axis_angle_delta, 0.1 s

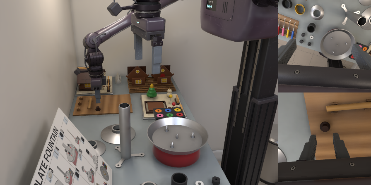R 507 -359 70, -1 0 -100, -27 -96 0, 32. L 475 170 426, 0 0 -100, 0 -100 0, 110. Base. Camera 741 803 665, -32 -84 -43, -93 36 0

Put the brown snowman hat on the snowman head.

right position: 0.5 -0.2 -0.7; rotation: -0.43 -0.90 0.09 0.4
left position: -0.1 0.0 0.0; rotation: -1.00 -0.08 -0.03 0.1
base: 0.0 0.0 0.0
